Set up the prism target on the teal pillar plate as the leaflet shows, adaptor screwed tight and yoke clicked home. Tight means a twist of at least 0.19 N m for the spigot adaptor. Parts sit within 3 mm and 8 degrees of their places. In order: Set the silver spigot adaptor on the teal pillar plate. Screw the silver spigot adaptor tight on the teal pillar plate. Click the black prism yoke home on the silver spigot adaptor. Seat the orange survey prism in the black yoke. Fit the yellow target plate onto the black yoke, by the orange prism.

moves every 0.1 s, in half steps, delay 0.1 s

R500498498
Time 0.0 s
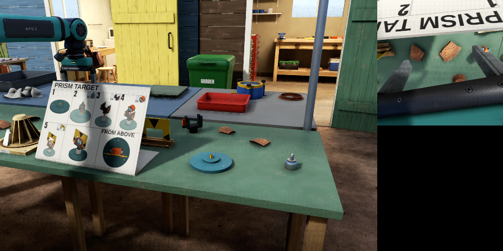C520 R388569540500600500402500519110

E508510
E526535
E546563
E559580
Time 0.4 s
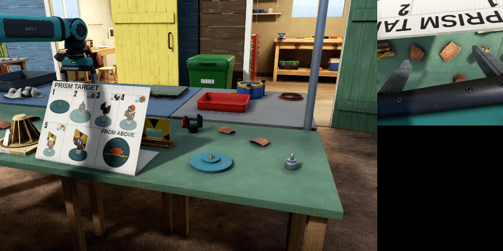C520 R388569540500600500402500519110

E554574
E536549
hold
hold
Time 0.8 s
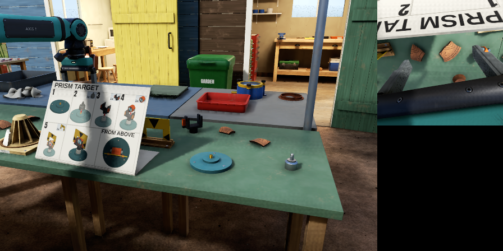C520 R388569540500600500402500519110

hold
hold
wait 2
R499474496
R501446494
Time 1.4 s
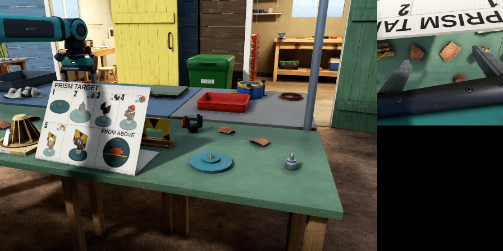C520 R388569540500600500402500519110

R506404487
R511376475
R518368446
R522380414
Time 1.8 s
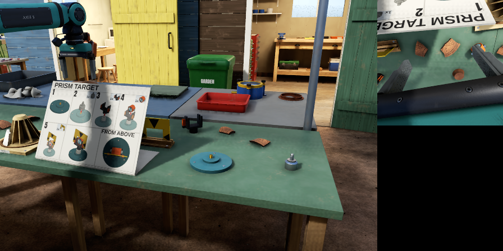C520 R389553538500600500402500519110

R527412380
R529444360
R529470347
R528486344
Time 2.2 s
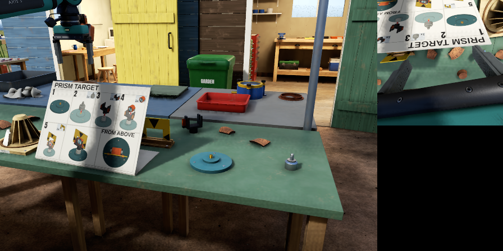C520 R394539517500600500402500519110

R527494348
R525496360
R519498392
R514498426
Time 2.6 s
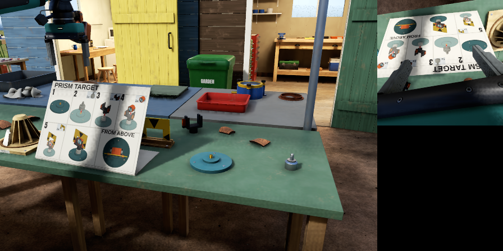C520 R399537492500600501402499519110

R506500460
R502500481
hold
R499498496
